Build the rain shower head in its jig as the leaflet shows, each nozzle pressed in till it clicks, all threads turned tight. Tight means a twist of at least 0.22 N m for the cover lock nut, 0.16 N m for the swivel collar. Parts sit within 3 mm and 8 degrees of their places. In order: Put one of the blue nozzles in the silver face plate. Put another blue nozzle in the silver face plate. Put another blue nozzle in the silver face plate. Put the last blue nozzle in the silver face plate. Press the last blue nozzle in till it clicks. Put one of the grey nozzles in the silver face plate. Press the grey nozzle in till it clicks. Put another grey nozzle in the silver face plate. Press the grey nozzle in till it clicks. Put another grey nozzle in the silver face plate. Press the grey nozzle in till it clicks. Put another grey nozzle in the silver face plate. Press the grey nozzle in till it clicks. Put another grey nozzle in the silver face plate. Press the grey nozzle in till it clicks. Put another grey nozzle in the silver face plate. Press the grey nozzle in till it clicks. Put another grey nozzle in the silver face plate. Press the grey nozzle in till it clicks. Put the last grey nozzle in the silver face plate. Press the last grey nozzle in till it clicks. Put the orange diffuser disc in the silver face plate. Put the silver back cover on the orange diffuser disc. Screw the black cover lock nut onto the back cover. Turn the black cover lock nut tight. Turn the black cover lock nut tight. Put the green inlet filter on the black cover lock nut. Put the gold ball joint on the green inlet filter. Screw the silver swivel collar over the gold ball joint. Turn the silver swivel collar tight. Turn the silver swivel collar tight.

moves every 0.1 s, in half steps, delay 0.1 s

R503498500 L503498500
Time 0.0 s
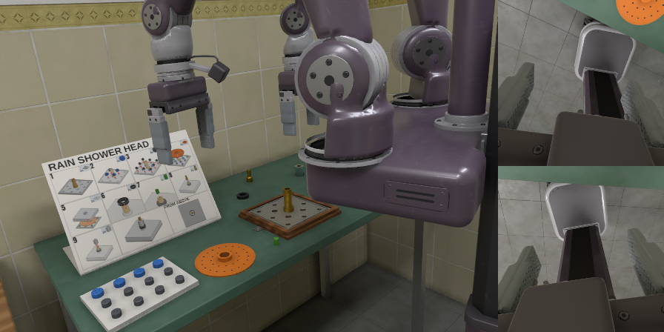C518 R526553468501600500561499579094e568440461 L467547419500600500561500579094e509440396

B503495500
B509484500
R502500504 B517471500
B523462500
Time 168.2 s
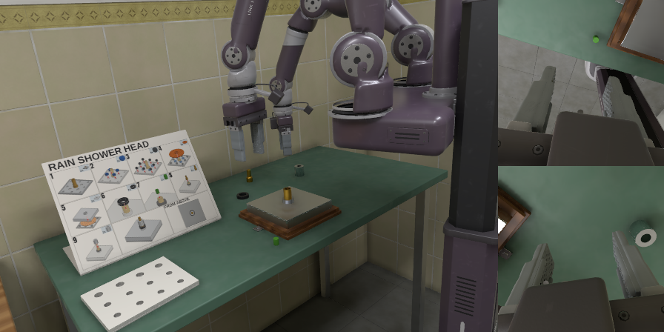C518 R518601575501600501488500599064e551482557 L489564463501600502569498572052e526448457

R404544461500478503500 L448474396496492502500
R405544459499478502500 L447474397497492503500
R407544461497480503500 L448472398499494502500
R405544462499480504500 L448472396497494500500
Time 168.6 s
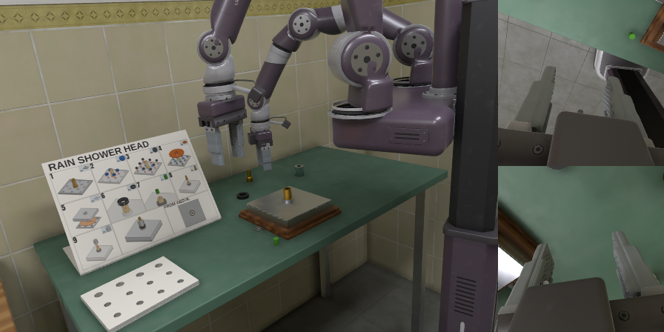C518 R500609568501600500475500597064e541498551 L480559445500600502566499575052e523448448

R416546466500480503500 L448474396497494500500
R427548471500482503500 L450474400497494500500
R451548480500486503500 L459478416497494500500
R471544488500490503500 L470482437
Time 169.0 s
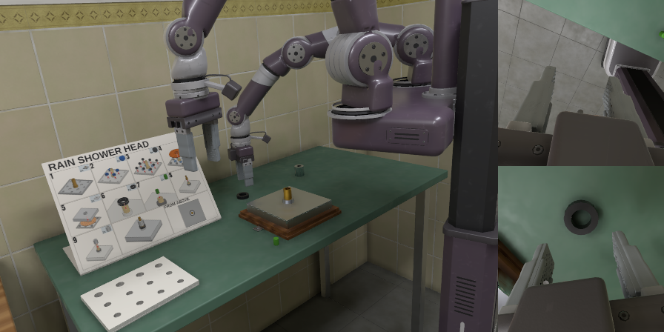C518 R485619562501600500464500593064e536517546 L469555425501600501562499578052e518450439

R488526495500494503500 L485488466499498502500
R497508500
hold
L503498500
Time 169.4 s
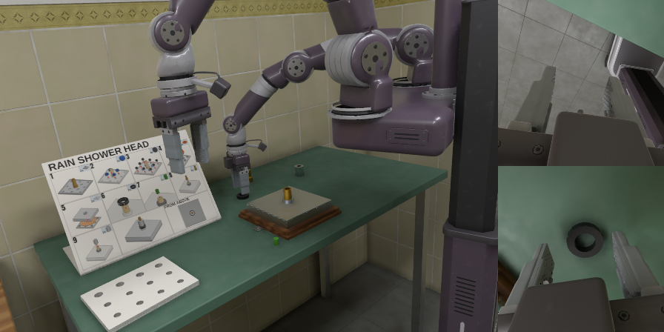C518 R483623561500600501461500592064e536522546 L467553421500600501562499579052e517450438

hold
hold
hold
L505498504
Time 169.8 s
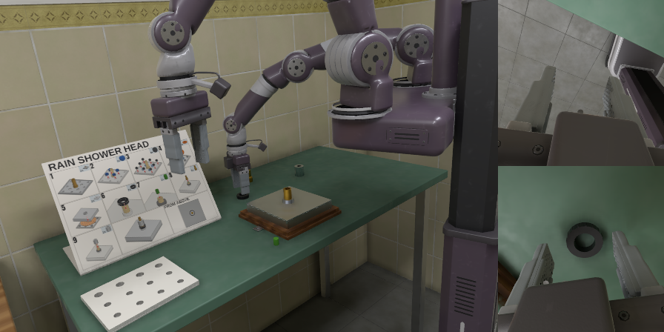C518 R483623561500600501461500592064e536522546 L467553421500600501562499579052e517450438

hold
hold
hold
R505510504
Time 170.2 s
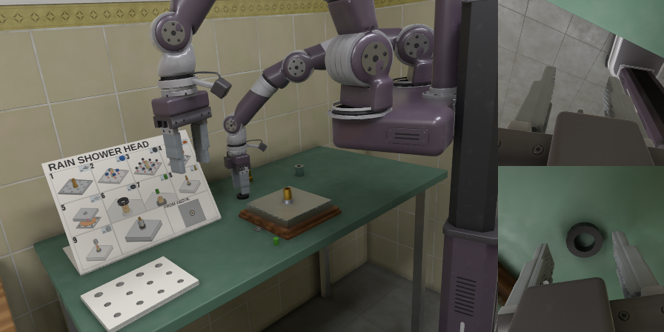C518 R483623562500600501461500592064e536522546 L467553421500600501562499579052e517450438

R506522508
R506528508
R505524504
R504516501
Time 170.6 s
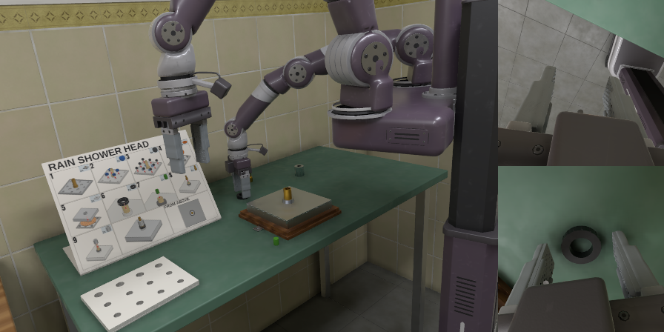C518 R484628563500600500461500592064e537528546 L467553421500600501562499579052e517450438

hold
hold
R503496500500500500460
R503498500500500500460
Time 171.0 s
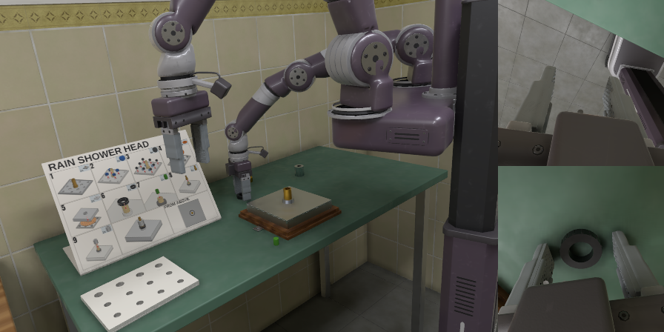C518 R484629563500600501461500592041e537529546 L467554421500600501562499579052e517450438

R503498500499500502460
R503498500499500502490
R503498500500500500490
R503498500500500500490
